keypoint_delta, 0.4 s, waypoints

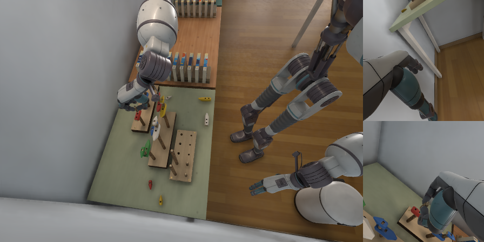R -246 647 401, -5 100 0, -100 -5 -3, 0, tips 24 42 133, 27 69 135, 9 56 79. L 349 975 124, 0 100 0, 96 0 27, 119, tips 21 14 152, 30 -130 154, 6 -130 154. Base. Camera 1627, -7 89 46, 100 8 0

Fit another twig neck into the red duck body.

R481530502491500499500500499t501505498i501495498m500500500 L500500500500500499500499499t500500500i500500500m500500500 B500500500
